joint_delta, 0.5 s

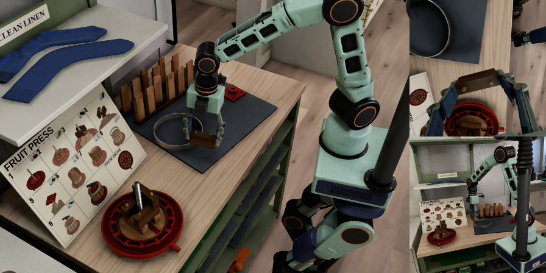R joints -39 14 -24 112 7 53 -77, 444 133 172, 5 1 -100, -100 2 -5, 79. Torso joints 386. Base. Camera 155 1094 1108, 21 -70 -68, -96 -28 0

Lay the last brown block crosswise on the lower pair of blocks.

R408568522348514575657490 B500500500
